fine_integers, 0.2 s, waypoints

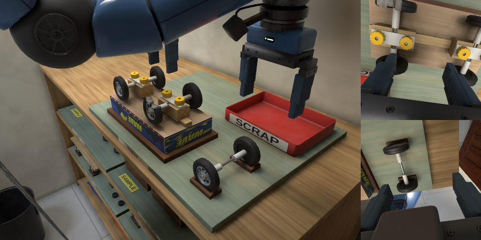R 562 -345 1026, 0 0 -100, 4 -100 0, 94. L 534 -30 1010, 0 1 -100, -4 100 1, 71. Base. Camera 190 -615 1248, 48 71 -52, 82 -57 -3
56177,-34465,102566,-31375,-569,21,9400,53389,-2997,101006,-608,31401,139,7100,0,0,0

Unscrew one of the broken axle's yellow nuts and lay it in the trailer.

56188,-34575,102526,-31370,-565,23,9400,53110,-6501,100770,-598,31390,64,7100,-12,3,-1
